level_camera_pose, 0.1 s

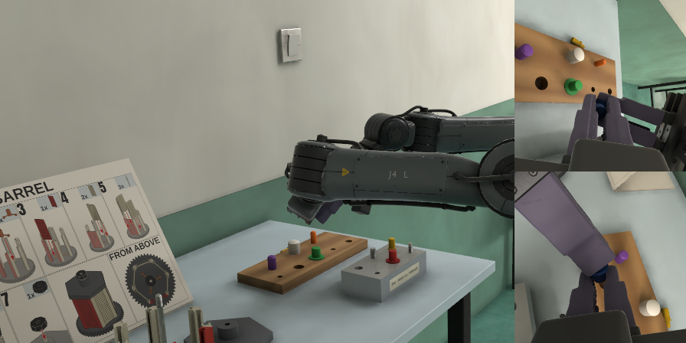R 93 355 1201, -70 68 -23, -60 -38 71, 13. L 77 336 1175, 0 52 86, 61 -68 41, 11. Base. Camera 490, -2 21 98, 100 7 0
R523589550430568477440462571013 L519584544500552586561432541011 B500500500

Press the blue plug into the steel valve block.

R523589550430568477440462571042 L519584544500552586561432541000
